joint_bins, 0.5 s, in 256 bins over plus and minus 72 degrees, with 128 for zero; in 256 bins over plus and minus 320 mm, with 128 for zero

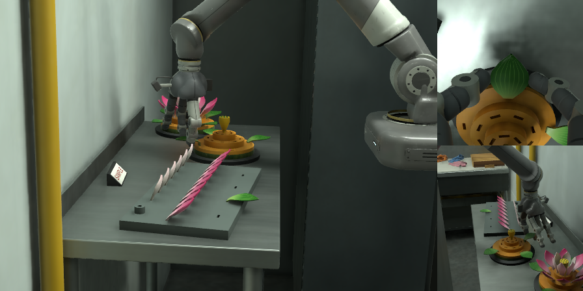R joints 6 35 -14 95 -5 59 29, 622 -160 65, 2 0 -100, 35 -94 0, 44, tips 0 -35 175, 30 112 168, 0 32 178, -30 111 167. Torso joints 728. Base. Camera 497 1747 527, 2 -97 -25, -100 -3 2

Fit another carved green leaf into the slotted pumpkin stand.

128 129 128 128 129 127 128 77 128 126 128 128 127 129 128 130 129 128 128 128 128 128 128 128
